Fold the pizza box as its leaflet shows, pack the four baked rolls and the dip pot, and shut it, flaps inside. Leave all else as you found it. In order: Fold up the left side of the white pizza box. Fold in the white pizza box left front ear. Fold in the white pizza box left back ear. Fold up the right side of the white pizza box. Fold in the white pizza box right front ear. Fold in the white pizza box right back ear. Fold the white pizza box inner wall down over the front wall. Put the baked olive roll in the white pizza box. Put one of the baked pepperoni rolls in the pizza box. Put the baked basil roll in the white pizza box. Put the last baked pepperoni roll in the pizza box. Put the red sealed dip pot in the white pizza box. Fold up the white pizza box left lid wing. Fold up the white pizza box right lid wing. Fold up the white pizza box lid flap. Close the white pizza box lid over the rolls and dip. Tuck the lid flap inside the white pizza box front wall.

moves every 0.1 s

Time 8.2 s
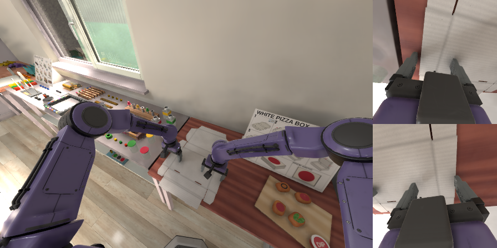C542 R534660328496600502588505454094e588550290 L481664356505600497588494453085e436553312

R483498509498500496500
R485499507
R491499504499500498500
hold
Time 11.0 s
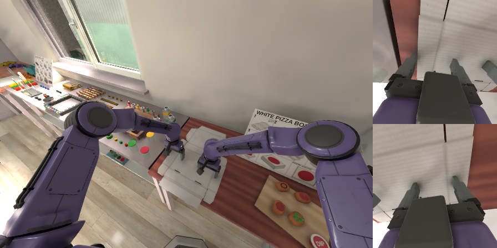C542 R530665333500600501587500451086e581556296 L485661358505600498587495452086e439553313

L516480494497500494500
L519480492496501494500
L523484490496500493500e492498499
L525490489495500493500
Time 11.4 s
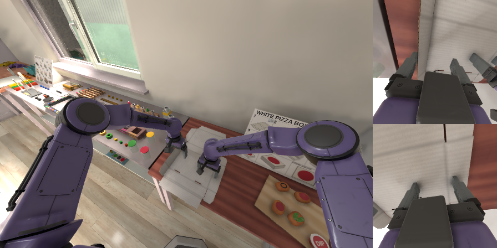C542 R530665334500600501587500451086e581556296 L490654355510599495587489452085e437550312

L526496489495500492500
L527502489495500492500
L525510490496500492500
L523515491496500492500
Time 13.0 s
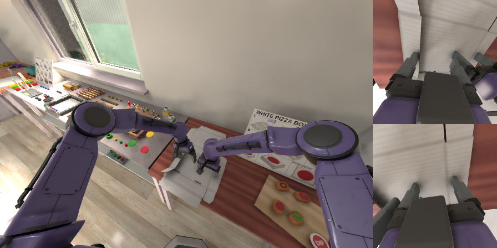C542 R529665334500600501587500451086e580556297 L502657349521597489585476453084e438554314

hold
hold
hold
hold
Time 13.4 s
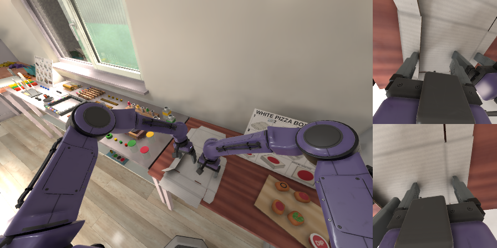C542 R529665334500600501587500451086e580556297 L503657349521597489585476453084e438554314

hold
hold
hold
hold
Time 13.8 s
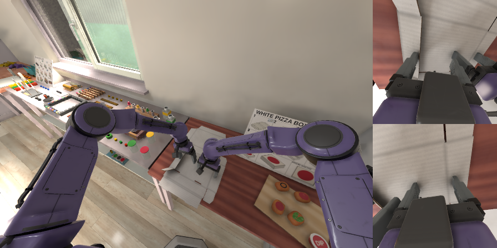C542 R529665334500600501587500451086e580556296 L503657348521597489585476453084e438554314

hold
hold
L500508503499500499500
hold
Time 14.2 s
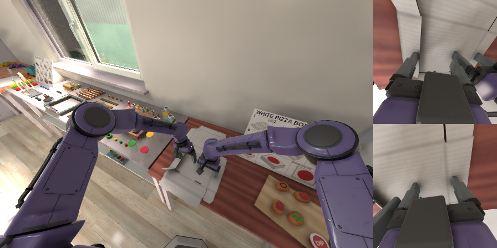C542 R529665334500600501587500451086e580556296 L503657348522597488585476453084e438555314

hold
hold
hold
hold
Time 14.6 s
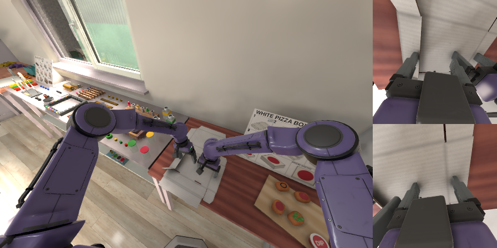C542 R529665334500600501587500451086e580556296 L503657348522597488585476453084e438555314

hold
hold
hold
hold
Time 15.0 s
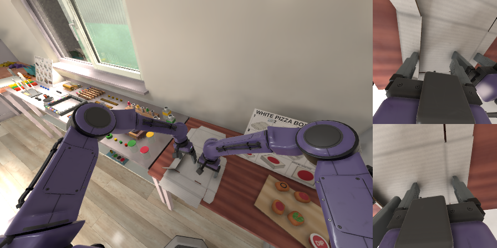C542 R529665334500600501587500451086e580556296 L503658348522597488585475453084e438555314

L499506503
hold
hold
L487502509500500501500
L468496518502501504465
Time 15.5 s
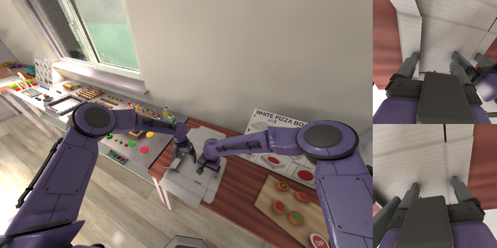C542 R529665334500600501587500451086e580556296 L502657349521597488585476453085e438555313

L456494518503501505500
L457496510503500505476
L463501492502500504500e479485492
L466506476501500504515e479482490
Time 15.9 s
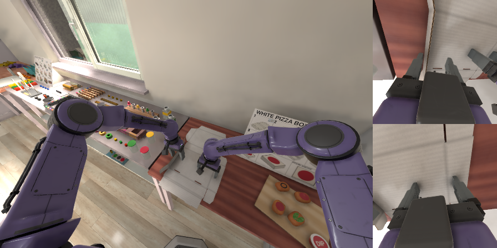C542 R529665334500600501587500451086e581556296 L487656351516598492586483452059e431550311

L464513458501500503500e478479487
L462518443501500503507e480476484
L468518444500500501500e486479486
L483513457499500500495e495486491
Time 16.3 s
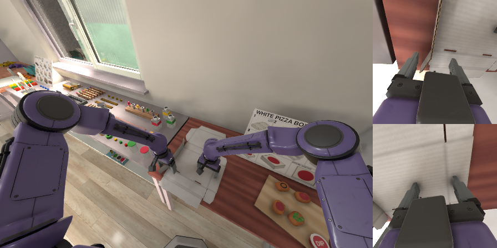C542 R529665334500600501587500451086e581556296 L474660333513599494586486451080e423542306

L502508473
L518505483498500500486
L527503493
L528503503499500501481
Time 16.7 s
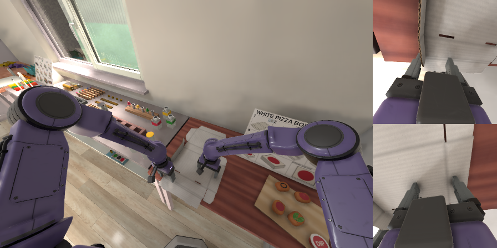C542 R529665334500600501587500451086e581556296 L477662324513599493586485452061e428539306

L526504514501500503500
L524504522503500506488
L521504527505500508500
L516503528505500508500
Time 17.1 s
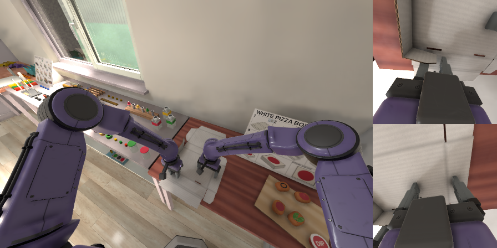C542 R529665334500600501587500451086e581556296 L486663330507600496587492452030e440541307

L508503528504500507500
L500502527503500505500
L495502524e500508504
L491502520501500502500e494507504
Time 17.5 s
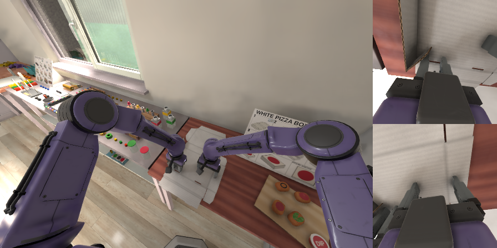C542 R529665334500600501587500451085e580556296 L488663339500600501587501451030e446543308

L495500515
L504498510
L514492516
L520485528499501499500
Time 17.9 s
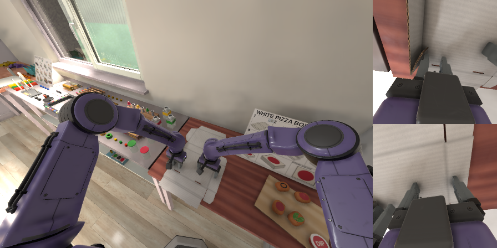C542 R529665334500600501587500451085e581556296 L488662343499600501587502451030e445544309

L518477537498500497500
L513472536497500496511
L507474537498500495500
L504480542501500494519
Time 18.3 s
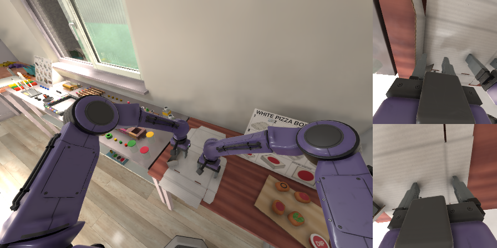C542 R529665334500600501587500451085e581556296 L494652355503600499587497451041e444547310

L505490551504500493500
L507498558507500493517e501527509
L512508560510500493500e509535511
L515519557511500494507e515542510
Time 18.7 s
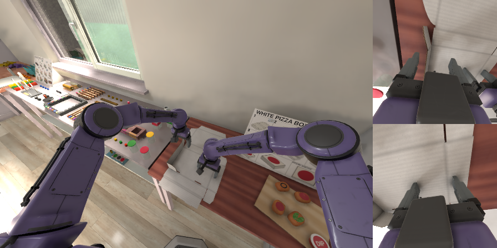C542 R529665334500600501587500451085e581556296 L496650374511599506587493451077e444556313

L517529545508500494500
L515534529504501493496
L517530513500501493500
L521521503498501494493
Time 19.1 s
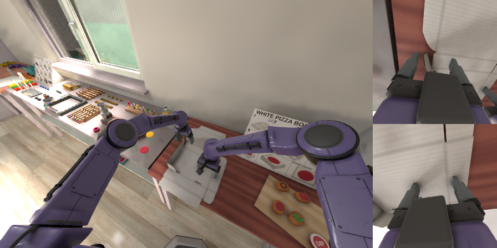C542 R529665333500600501587500451085e581556296 L502660385519598511586489449080e449572315

L525511494495501497500
L525506488492501501485
L520504482490500506500
L511505478488500509482
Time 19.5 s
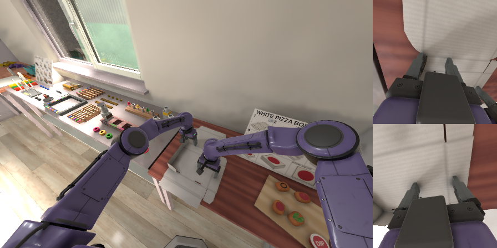C542 R529665334500600501587500451085e581556296 L509662382520598504585484450058e457578314

L502505475491500511500
L496505472497500511490
L490504473502500510500
L484504477503500509500
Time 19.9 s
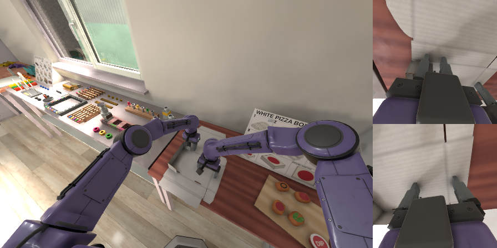C542 R529665334500600501587500451085e580556296 L510663371506600498587494451030e459572314

L480503484502499506500
L479503491502499504500
L484502497501500502500
L491502500
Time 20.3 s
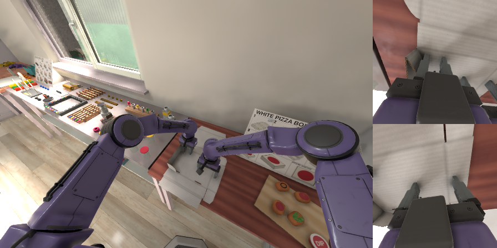C542 R529665334500600501587500451085e580556296 L503663366500600501587500451030e455564314

L497502502499500501500
hold
hold
hold
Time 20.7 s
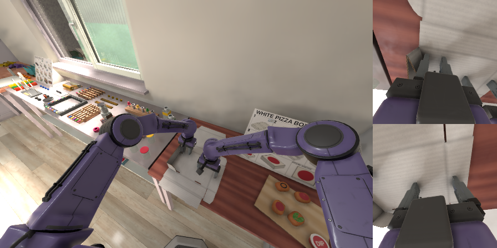C542 R529665334500600501587500451085e580556296 L502663365499600501587501451030e455563314

hold
hold
L500503504
L500504505
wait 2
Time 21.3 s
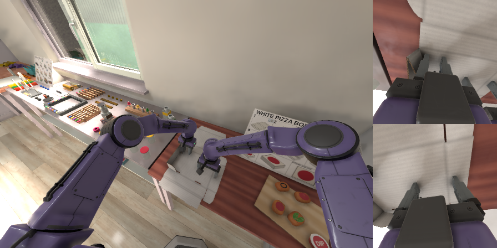C542 R529665334500600501587500451085e580556296 L502664366499600501587501451030e455564314

hold
L510501515503500498500
L520501528505500495503
L526500538508500493500
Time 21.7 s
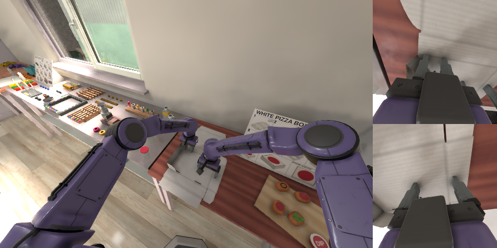C542 R529665334500600501587500451085e581556296 L506664372503600505587500451033e457567314

L522500539509501492500
L510499538509501491500
L494499535507501491514
L477501529e479509505
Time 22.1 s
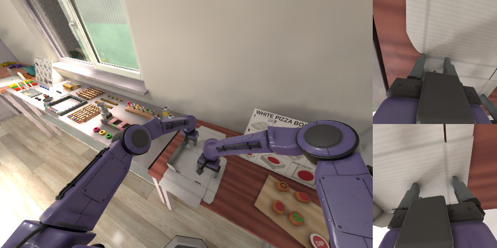C542 R529665334500600501587500451085e580556296 L509663383512598514587496450047e458574314

L467503519500500498514
L468505504494500503500
L475505491489500506500
L484504481487500507500
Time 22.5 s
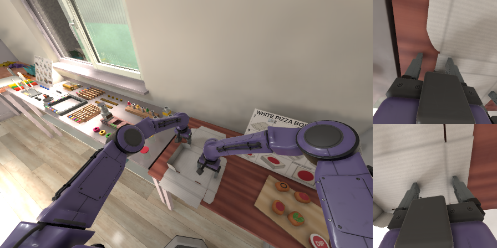C542 R529665334500600501587500451085e581556296 L498663384510599507587495450061e453576315

L487502477488500507497
L492499477492500504500
L495496478495500501486
L496497482499500502500
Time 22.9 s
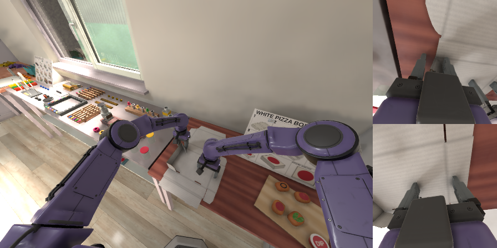C542 R529665334500600501587500451085e580556296 L495663376505600498587495451044e450571316

L495499486501500503483
L495502492502500504500
L495503496501500504473
L497502499
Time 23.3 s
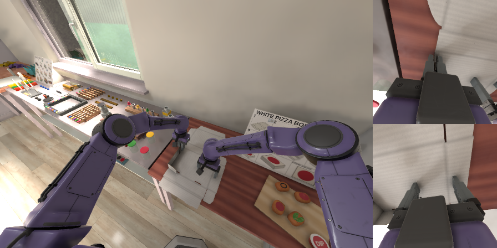C542 R529665333500600501588500452085e580556296 L493662372501600501587499452010e448565315

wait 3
L499502500
hold
hold
L498502498
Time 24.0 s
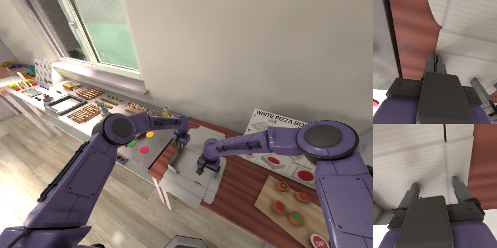C542 R529665333500600501588500452085e580556296 L493662371500600501588500452010e448564315

L498503496500502501540
R501515500 L497503491500502502540
L497504488500502502540
L499504489500501502534
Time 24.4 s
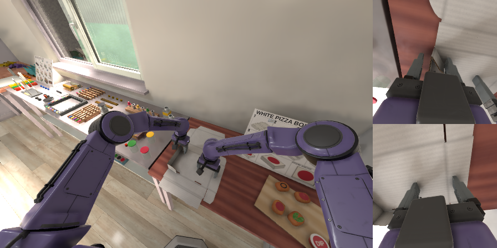C542 R529665334500600501588500452085e581556296 L492662368499600502587502451071e448562315

L502505489
L509506487
L513507486e505498499
L512509489
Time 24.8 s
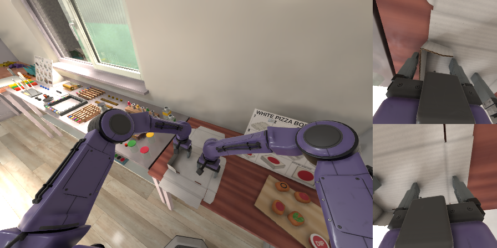C542 R529665334500600501588500452085e581556296 L495664362498600502587503451080e449559314

R501514500 L508510494
R501509500 L504512499
R501502500 L502513501
R501493500 L502514501
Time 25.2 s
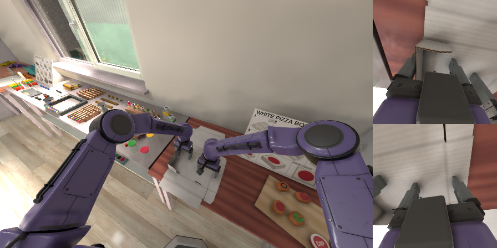C542 R529665333500600501588500452085e581556296 L497665361499600501587501451080e450560314

R502484500
R510483502500501501500
R519489502500501502500e521493491 L502513501
R528496502501501503500e528498489
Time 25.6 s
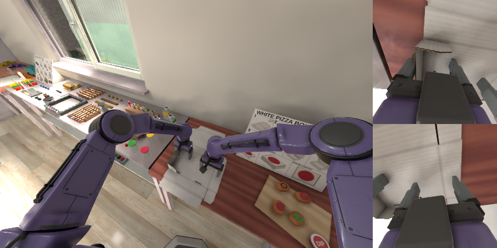C542 R532660333499600501587501451085e585552294 L497665361500600500587500451080e450560314

R531499502501500504500
R527500502501500503500
R520501503
R511502502500500501500
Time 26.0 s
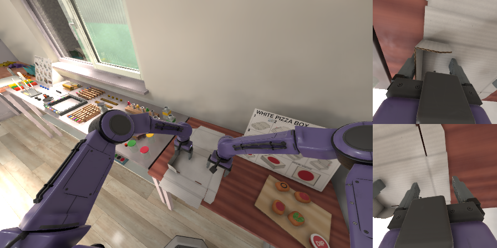C542 R542659333495600503587505451085e593551289 L497665361500600500587500451080e449560314

L500513501
hold
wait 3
R501502504
R501503505
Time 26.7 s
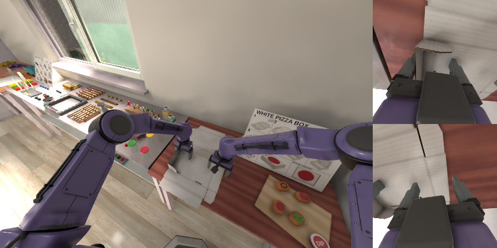C542 R542659333495600503587506451085e594551289 L497665361500600500587500451080e449560314

R501503505
hold
hold
hold
R501508503500499500500
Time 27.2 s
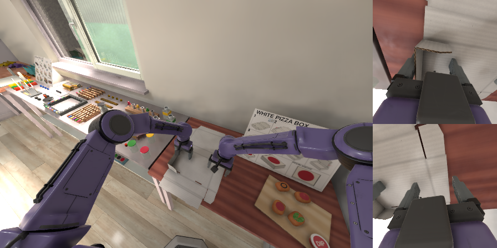C542 R542659333495600503587506451085e594552289 L497665361500600500587500451080e449560314

R501514503
R501519503
R501517504500499500500e498511505
R500513504
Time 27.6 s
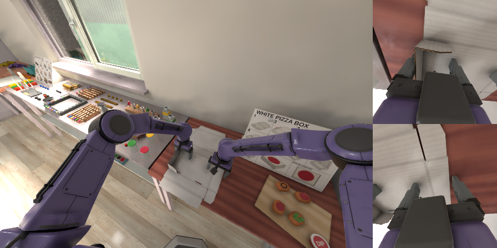C542 R542664334495600503588506452085e593555291 L497665361500600500587500451080e449560314

R499509504
R495506505
R492505507
R490505508500500501500
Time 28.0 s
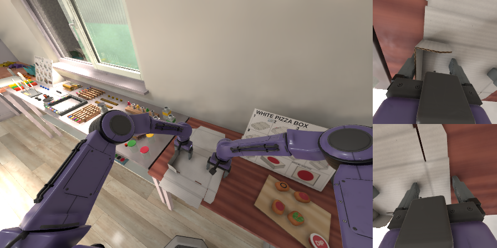C542 R542665334497600502588504452086e591556293 L497665362500600501587500451080e449561315

R492503508
R494500507
R494496507
R493491507502500503500
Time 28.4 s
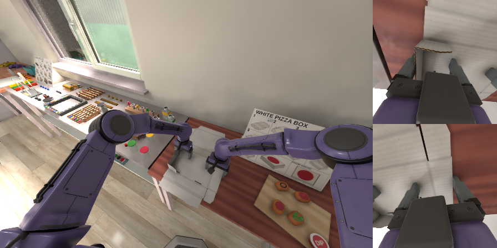C542 R540665335497600502588503452086e590556293 L496665362500600501587500451080e449561314

R492486507502500504500
R489481509503500505500e509494494
R485478510503500506500e508494494
R481479513504500507500
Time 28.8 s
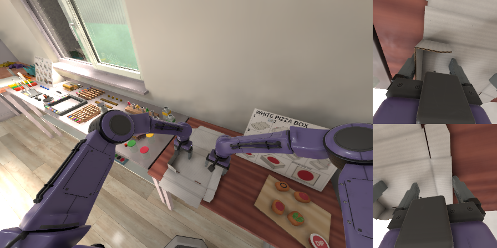C542 R539660335495600503588506452086e592553291 L496665362500600501587501451079e448561314

R477482515504500508500
R474489516504500508500
R473496517504500508500
R474504517504500508500
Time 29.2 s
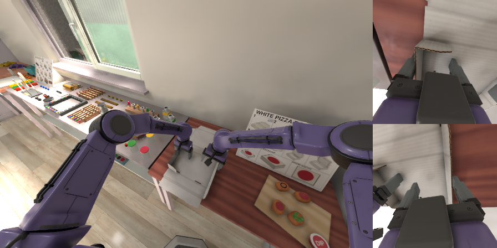C542 R532652340488599507587514453085e591551291 L496665362500600501587501451080e449561315

R476511515504500508500
R480518514504500509500
R484523511503500508500
R491524507e500519506
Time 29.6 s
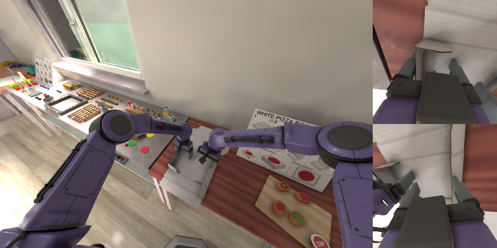C542 R525653344481598511586522453084e589555293 L497665362500600501587500451080e450561314

R496521505502500504500
L501513500
R499514503
L500513500
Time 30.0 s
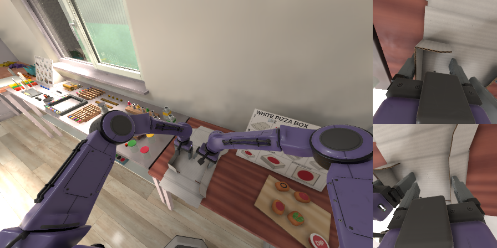C542 R523656345479597512585524454085e588558295 L497665362500600501587500451080e450561315

hold
R500512502
hold
hold
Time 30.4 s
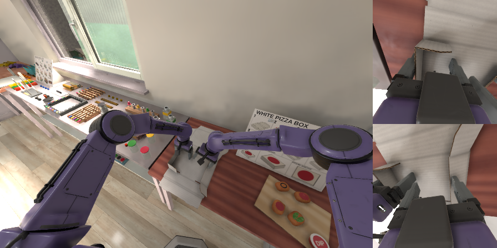C542 R522657345479597512585525454085e588558294 L497665362500600501587500451080e449561315

hold
R501511502
hold
hold
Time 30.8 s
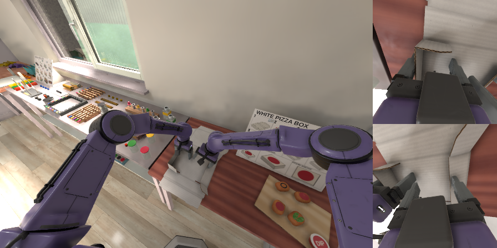C542 R522657345478597512585525454084e588558294 L497665362500600501587500451080e449561314

hold
hold
hold
hold
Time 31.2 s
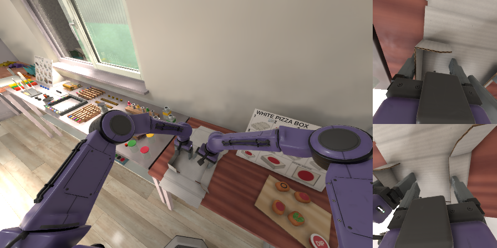C542 R522657345478597513585525454084e588558294 L497665362500600501587500451080e449561314

hold
hold
hold
hold
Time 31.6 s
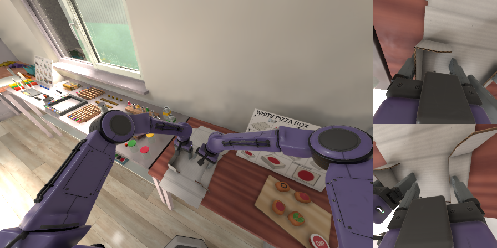C542 R522658345478597513585526454084e588558294 L497665362500600501587500451080e449561314

hold
hold
hold
hold
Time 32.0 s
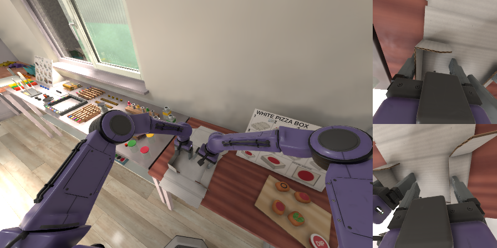C542 R522658345478597513585526454085e588558294 L497665362500600501587500451080e449561314

hold
hold
R519500487498500497500
R532495472497500495464
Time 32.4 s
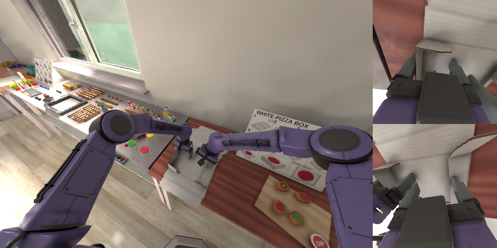C542 R523658344478597512585525454085e589558294 L497665361500600500587500451080e449561314

R532494460496500494500e520475482
R518497455496500495485e511478486
R499503450497500495500e496479493
R485508444498500496522e482478499
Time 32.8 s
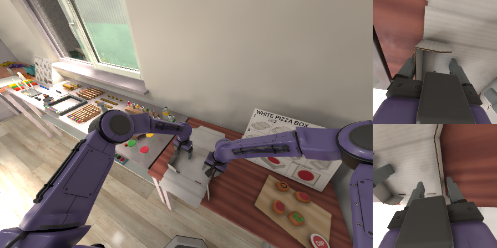C542 R531656328485598509587517453058e593549288 L496665362500600500587500451080e449560314

R474514437e467480505
R470518436498500499507e457484508
R471516451e459491509
R475511473499500500495e469499508
